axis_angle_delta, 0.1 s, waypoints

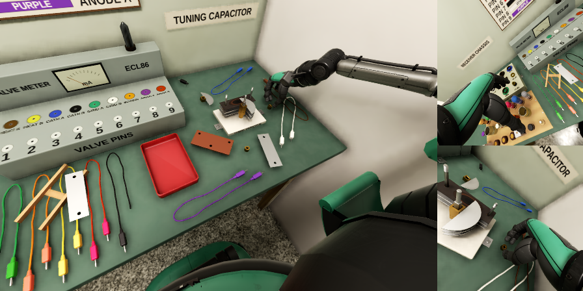R 480 -465 835, 0 1 -100, 100 -1 0, 19, tips 15 30 125, 23 64 126, 7 64 126, -10 40 65, -22 40 58. L 320 378 1071, 0 0 -100, -100 0 0, 96, tips 15 12 123, 21 -106 124, 4 -106 125, -13 -107 122, -28 -104 102. Base. Head -28 47. Camera 135 -37 1259, 49 -32 -82, -46 -89 7

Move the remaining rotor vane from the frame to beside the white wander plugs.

right position: 0.0 0.6 2.6; rotation: 0.42 0.83 0.35 0.1; gripper: 2.2; thumb: 0.0 -0.2 0.0; index: 0.0 0.2 0.0; middle: 0.0 0.2 0.0; ring: 0.0 0.0 0.1; little: 0.0 0.0 -0.1
left position: 0.0 0.0 0.0
base: 0.0 0.0 0.0
